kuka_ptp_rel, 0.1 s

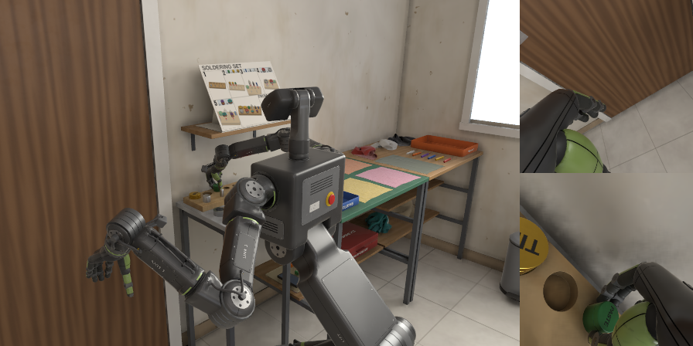R joints 96 28 -109 72 -121 64 -125, 658 -227 45, -2 -29 -96, 100 -8 1, 30, tips 15 23 125, 24 68 126, 6 67 124, -10 42 57, -22 41 52. L joints -48 42 94 114 90 -98 -24, 157 569 124, 0 0 -100, -100 0 0, 96, tips 15 12 123, 21 -106 124, 4 -106 125, -13 -107 122, -28 -104 102. Torso joints 322. Base. Camera -716 1004 711, 63 -71 -31, -75 -67 0

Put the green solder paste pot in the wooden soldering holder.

R: PTP_REL {A1 -0.06, A2 0.00, A3 -0.03, A4 -0.03, A5 -0.04, A6 -0.06, A7 0.03}
R: GRIP(15.1)
